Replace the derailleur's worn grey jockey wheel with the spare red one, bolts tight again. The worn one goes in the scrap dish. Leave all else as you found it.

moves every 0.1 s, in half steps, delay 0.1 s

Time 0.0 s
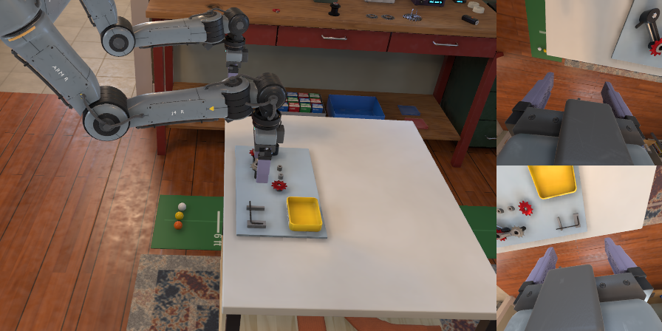C536 R521689511500600500503500400094e433642490 L500697639500600500503500400094e413650612

hold
B500500494
B499500479
B498501463
B497501454
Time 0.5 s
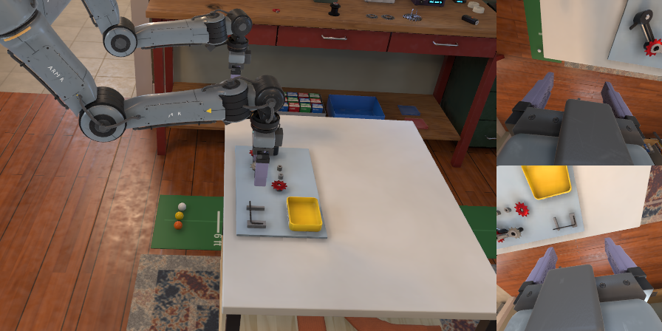C536 R520689505500600500499500400094e432642489 L504697634500600500499500400094e415650612

B497501458
B498500473
hold
hold
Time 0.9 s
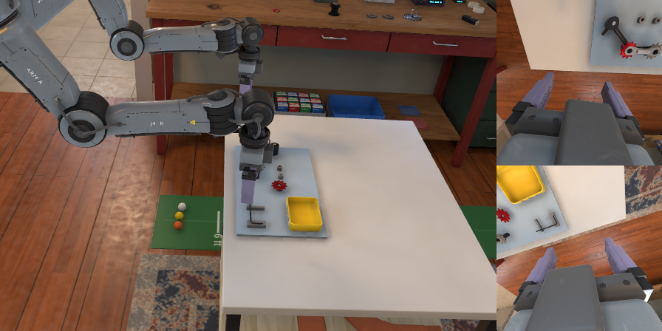C536 R514689490500600500488500401094e424642483 L511697620500600500488500401094e422650607

hold
hold
hold
hold
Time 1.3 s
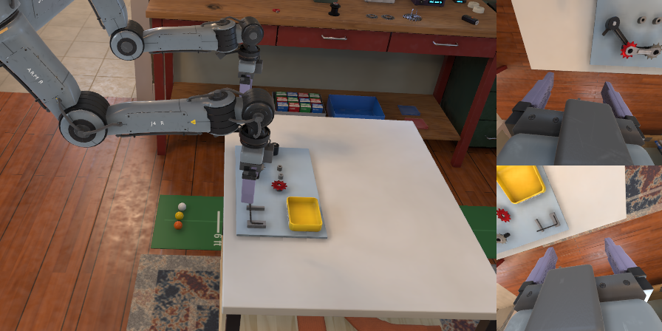C536 R514689491500600500489500401094e424642483 L511697621500600500489500401094e422650607

hold
L500500500
hold
Le502500492
hold
Le505498489
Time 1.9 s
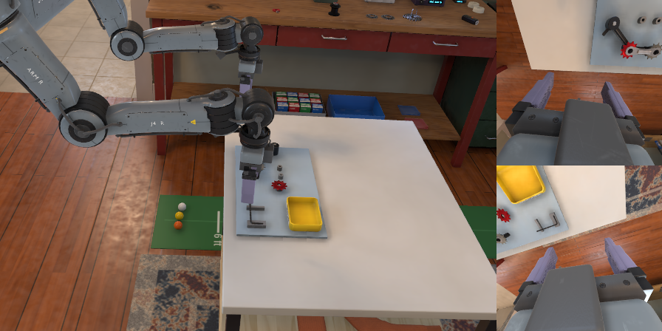C536 R514689491500600500489500401094e424642483 L511697621500600500489500401094e422650606

hold
Le509498491
hold
R501500503500498500460 L500500500501500498460e507498495
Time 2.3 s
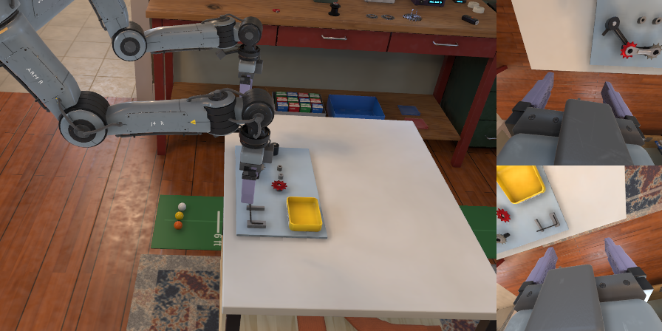C536 R514689491500600500489500401094e424642483 L511697621500600500489500401094e423649604

R501502507500488500460 L502494492508500484460e481506506
R503504517500474500460 L505488485518500469460e443516529
R501508530500456500500 L504480471522502457500
R502510539500444500460 L507470459523506451460
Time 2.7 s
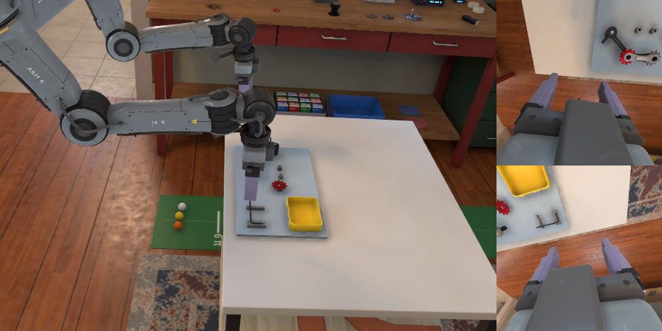C536 R514689493500600500503500400076e425642484 L512695619516598510490511401073e418651607

R506510546500434500460 L507464447517512448460
R509512549500428500500 L503464441511520452500
R506512550500424500500 L499466436504526457500
R506512550500422500500 L499464432496530464500
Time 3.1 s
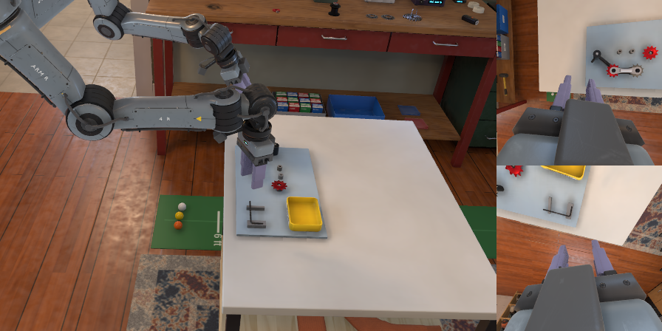C536 R516692505500600499558500419033e427640488 L513687605555582515485528405026e406643643

R508512551500422500500 L496464428486530470500
R507514553502420501500 L495464426478528477500
R505512552502420501500 L493464427471524487500
R506512550501424498500 L493462427464518495500e478522469
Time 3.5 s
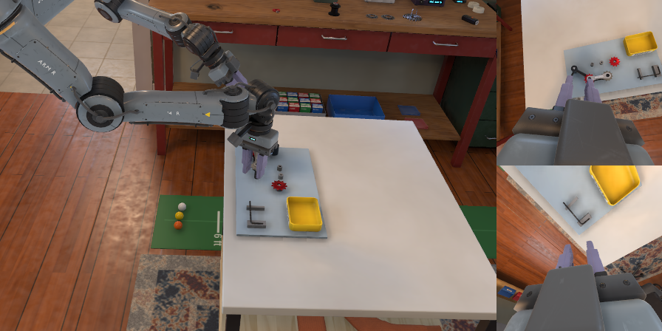C536 R517695515499600500592500460029e431637490 L511680591568573495471520406026e404639650

R506510541501438498500 L491466426460512504500e492528458
R503506529500456500500 L488466427457506514500e508530445
R503504517500474500500 L487466428455500522500e523528438
L486468430455496526500e537522440
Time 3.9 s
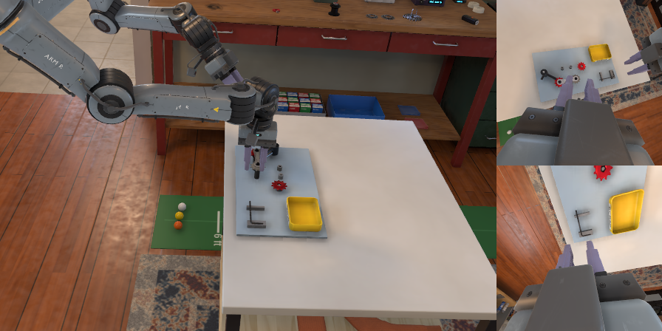C536 R518697523500600499600500501029e436632492 L509672575563570467465489407026e401645641

R500500500502498501500 L487474442463494528500
L490482459475494523500
R500500500 L497488476486496515500
L498496490
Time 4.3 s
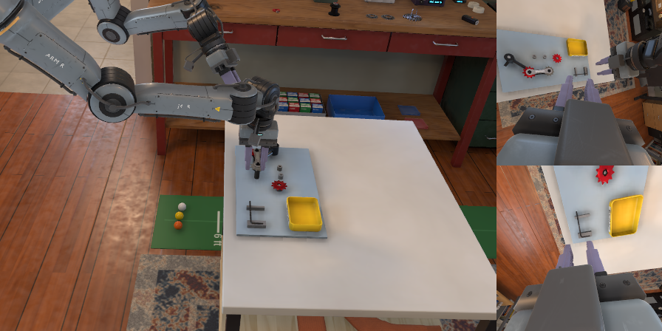C536 R518697524500600500600500504029e437632492 L506667563552571452474460412026e410648630

hold
hold
R500504500 L500504500
R500514500e500512500 L500514500e498514499
R500526500e500530500 L500528500e498530499
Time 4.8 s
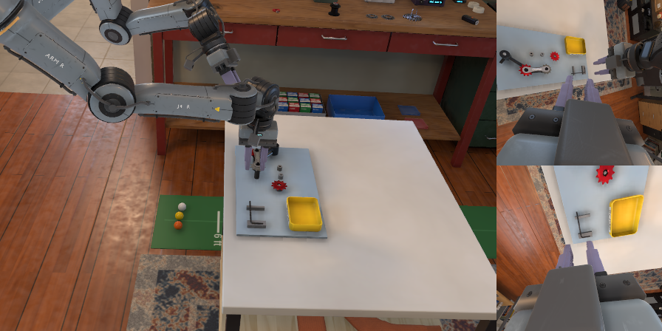C536 R518698524500600500600500504029e437632492 L506667563551571452474460412026e410649630

R498540499e500540500 L500540500e497540501
R500548500e501540498 L500548500e493542501
R500548500e503538499 L500548500e493542501
R500542500e501540498 L500542500e496540500
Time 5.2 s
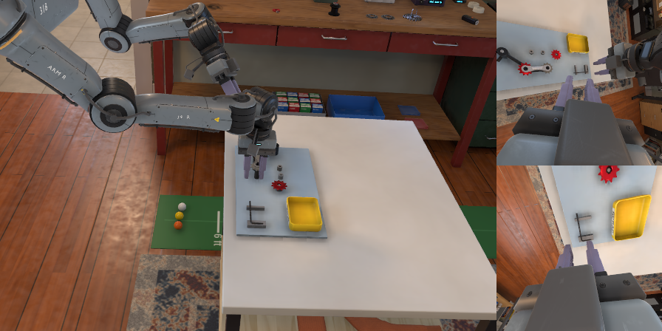C536 R518707524500600500600500503029e437641492 L506677563551571452474460412026e410658630

R502538501e500540500 L500538500e497540501
R502538501e500540500 L500538500e499540502
R500538500e500540500 L500538500e500540500
R500538500e500540500 L500538500e500540500
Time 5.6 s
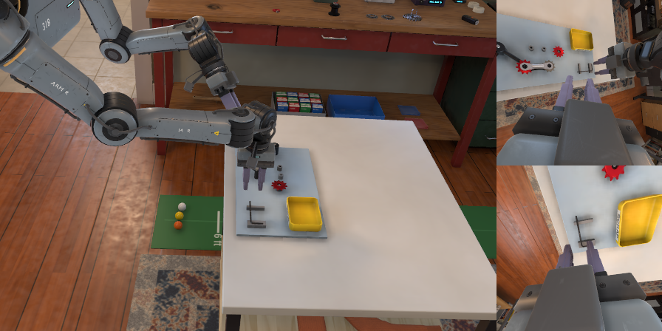C536 R518716524500600500600500503029e437650492 L506686563551571452474460412026e410667630

R500538500e500540500 L500538500e500540500
R500540500e500540500 L500540500e499540502
R500538500e500540500 L500538500e500540500
R500534500e499540502 L500534500e502540501
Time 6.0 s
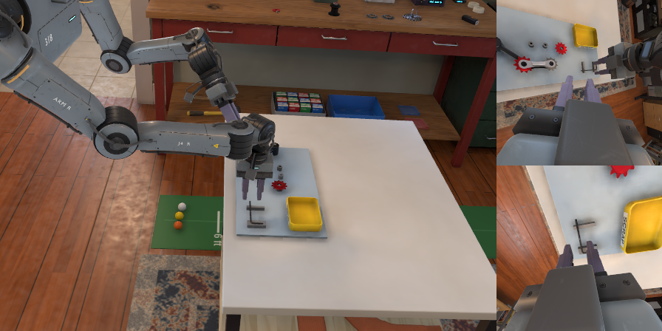C536 R518724524500600500600500503029e437656492 L506693563551571452474460412026e410673630

R500524500e498538504 L500522500e508534502
Re499520502 L502510501e506518501
L502502501
hold
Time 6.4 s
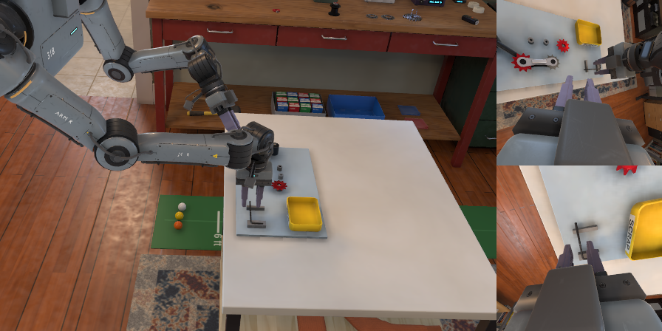C536 R518729524500600500600500503029e437664492 L506698563551571452474460412026e411680630

hold
hold
R501510498
R499518497
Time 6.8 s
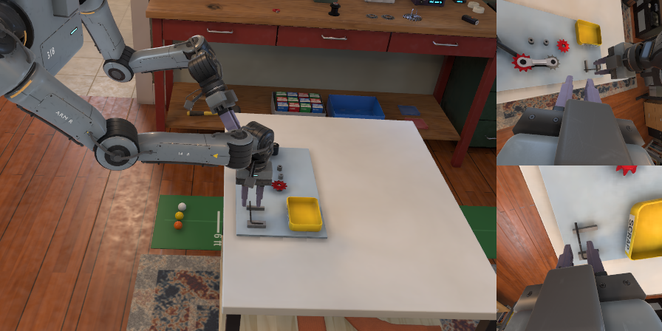C536 R518729524500600500600500503029e437663492 L506698563551571452474460412026e411680630

R499528497498502499500
R500536500
R500532500500500500500
R501520498 L500500500498500499500
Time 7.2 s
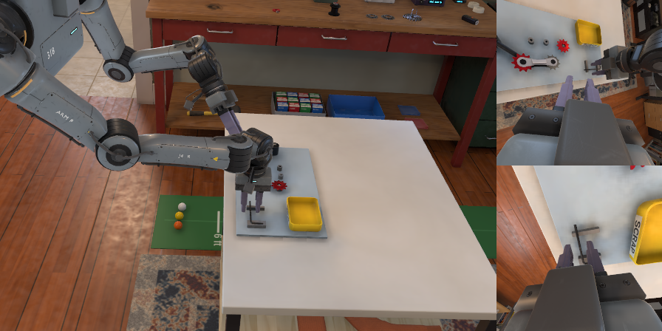C536 R518735523500600500600500503029e438662491 L506698563551571452474460412026e411680630

R500510500
hold
hold
hold
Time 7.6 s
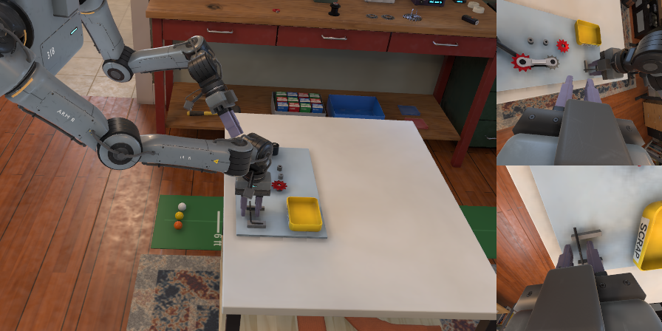C536 R518737523500600500600500503029e438662491 L506698563551571451474459413026e410680630

R500500500500500500471
hold
hold
hold
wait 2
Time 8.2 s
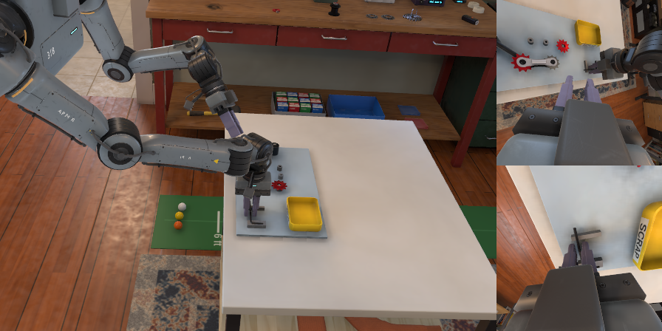C536 R518737523500600500600500503004e438662491 L506698563551571451474459413026e410680630

hold
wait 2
Re510492494
Re523480489
Re531472489
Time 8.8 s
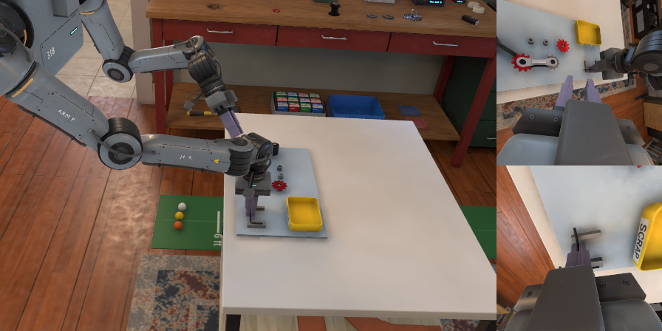C536 R518737523500600500600500503003e441660490 L506698563551571451474459413026e410680630

Re531466491
Re531462496
Re532460498
Re530460502
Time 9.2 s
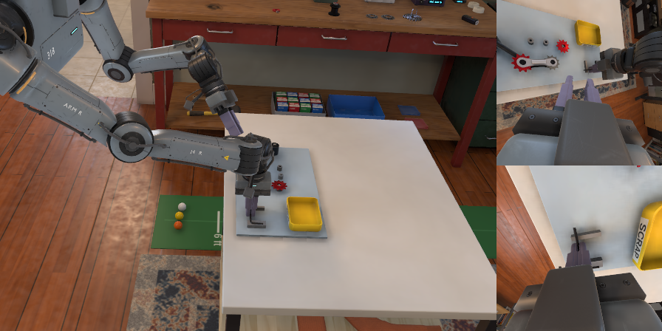C536 R518737523500600500600500503003e446654488 L506698563551571451474459413026e410680630

Re528458507
Re525458513
Re521460520
R499500502e517462524
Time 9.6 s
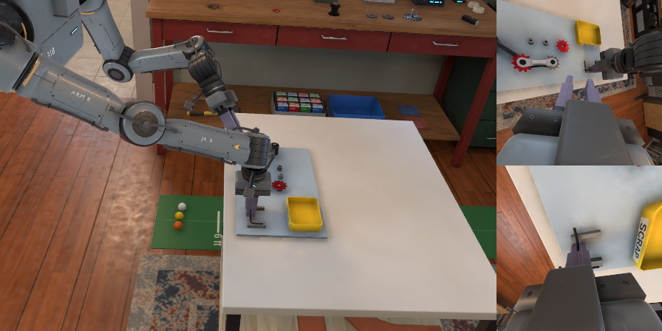C536 R518737523500600500600500503003e453643491 L506698563551571451474459413026e410680630

Re513464531
R500498500e510470530
R500490500e506484510
R499476502502502501500
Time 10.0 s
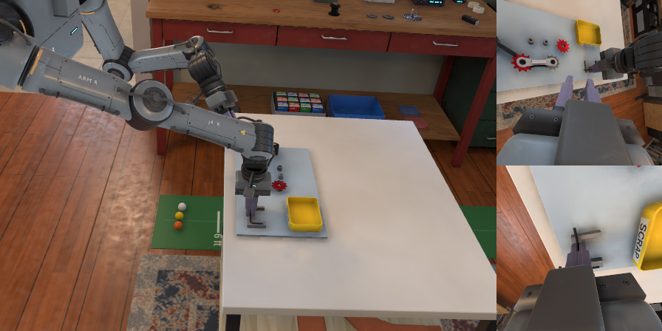C536 R518737523500600500600500503003e455637496 L506698563551571451474459413026e410680630

R499460506505506503500
R499452515515512505500
R499452533529526510500
R498454548542540515500
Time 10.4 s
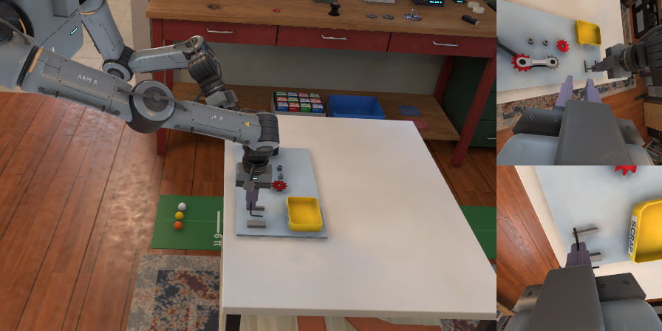C536 R518730525499600505600502498003e456637490 L506698563551571451474459413026e410680630

R498454562554548518500
R499456567558552518500
R502456566558554518500
R503454564558554518500
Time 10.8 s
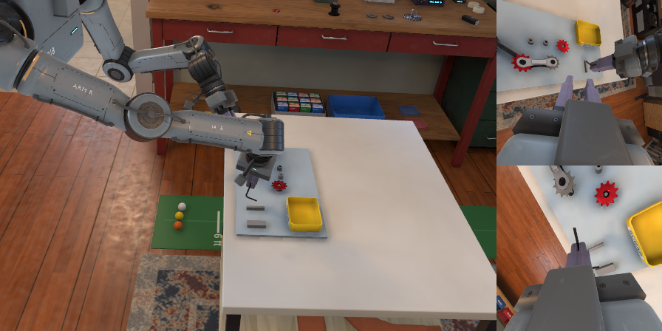C536 R518719538495591542593520468003e455641482 L506698563551571451474459413026e410680630

R507452562559552517500
R508452560559552517500 L504506497
R508454556558552518500 L512516490
R509458549553548516500 L519528480
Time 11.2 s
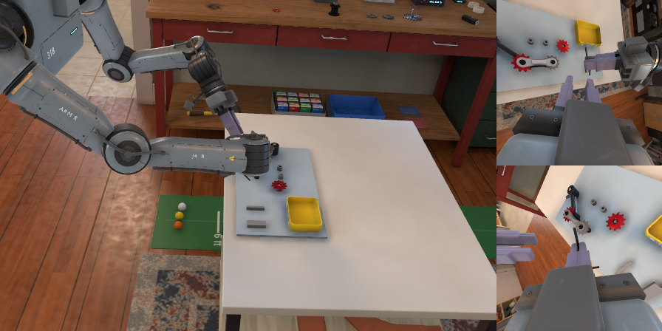C536 R519708553511561579567554449003e440661477 L507699562551571451474459413026e410680629

R507468535537534510500 L527538473
R505480521523520507500 L530540473
R504490509510510503500 L525532477
L516520486
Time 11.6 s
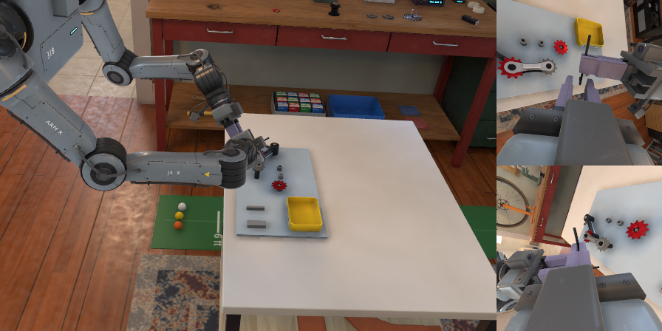C536 R520702559525542587552570451003e432668479 L512706557551571451474459413026e412681625

R497502501500500500500 L505510494
hold
hold
hold
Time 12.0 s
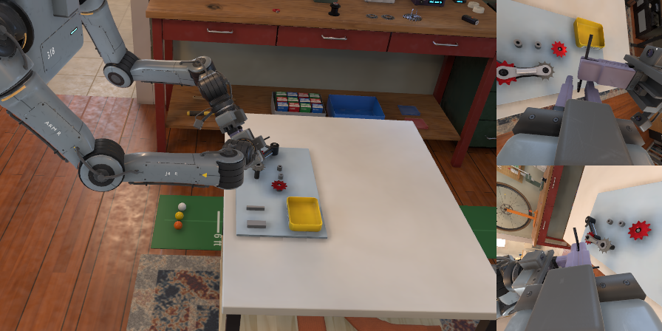C536 R520702559526541587551571451003e431669480 L514709555551571451474459413026e413681624

L499500502500500500474
hold
L500500500
hold
hold
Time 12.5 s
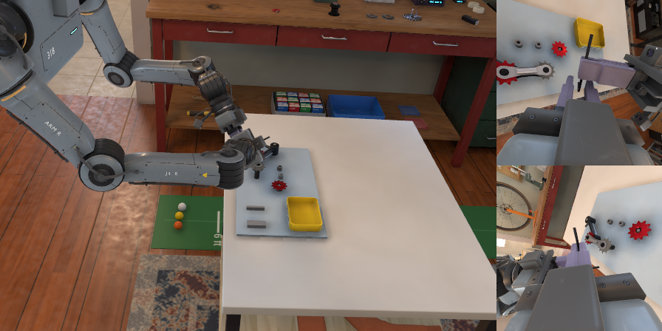C536 R520702559526541587551571451003e431669480 L514709556551571451474459413009e412681624

hold
hold
hold
R500500500500500500519
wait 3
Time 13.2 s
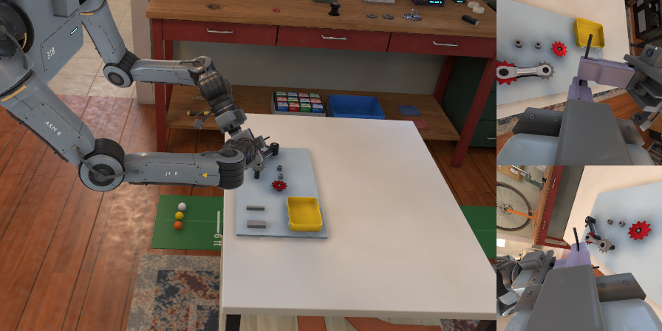C536 R520702559526541587551571451007e431669480 L514709555551571451474459413003e412681624

hold
hold
R499498497
R497494487
R492490471
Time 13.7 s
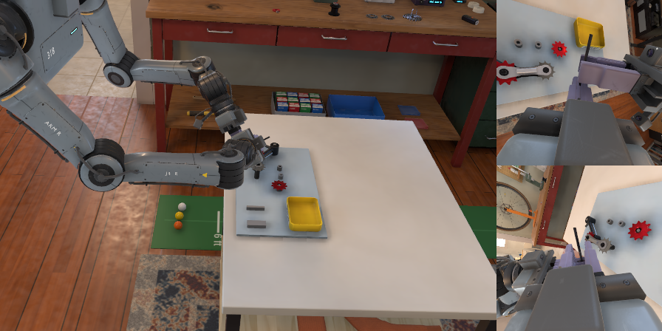C536 R520701559526541587551571451022e431669480 L514709556551571451474459413003e412681624

R485484450498498499500
R478484433493498501500 L500500500504508500500
R476492416484496501500 L500502500513524500500
R473504408477492502500e501488415 L501504503526544502500
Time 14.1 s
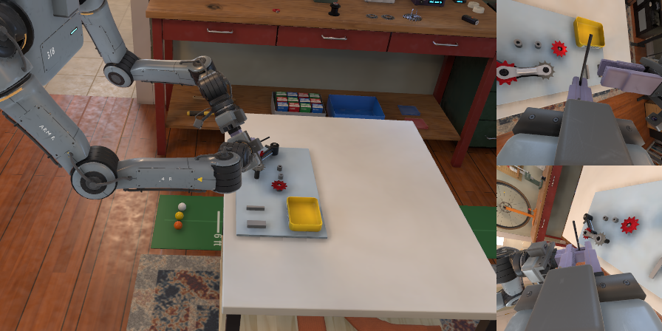C536 R517699549525544586551570450022e428671473 L514709556550571451472460413003e413681624

R471514402472488502500e510470393 L503506504539568502500e616448519
R471520398468488502500e511458391 L502506505548584502500e646414534
R472520400467488503500e511450400 L500506513553590502500e652390528
R472520405469488504500e510446411 L500508522553588502500e638382507
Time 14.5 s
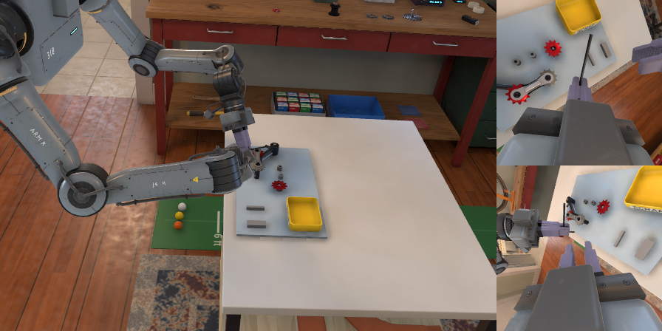C536 R510702525518563575555557439022e429663447 L514711556524587456428486433003e444664630

R473518412472490502500e506446422 L501506521548580502500e617380490
R476516420476492503500e504448435 L503504517544572502500e599382477
R475516422476492503500e505446442 L503504520540574500500e582390463
R475516413472490502500e503440441 L508504520537582498500e565404452
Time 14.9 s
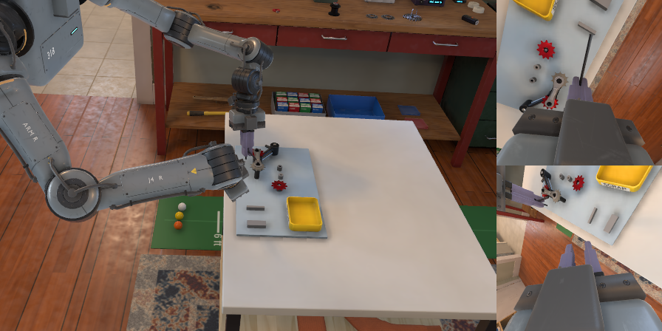C536 R505705508513576563558546433022e429655435 L514712559505597478403500477003e462645628

R471518402470488502500e503432441 L508502515530594498500e551410452
R470520395467488503500e503428445 L508502511520602497500e539412468
R470518395467488503500e500434455 L510502512508606497500e526422484
R470518397467488503500e497442462 L510504512503608499500e513448491
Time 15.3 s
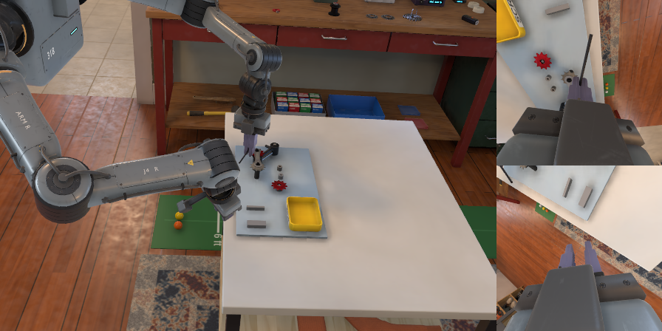C536 R498709485506590543564529429022e430637420 L516713563500600500415500553003e475620618

R470518395467488503500e494448468 L508504511500608500500e507470495
R471518393465490502500e494452472 L507504508500606500500
R472516396466490501500e492458476 L508504506500606500500
R472516400468488502500e492464480 L510504507500608500500
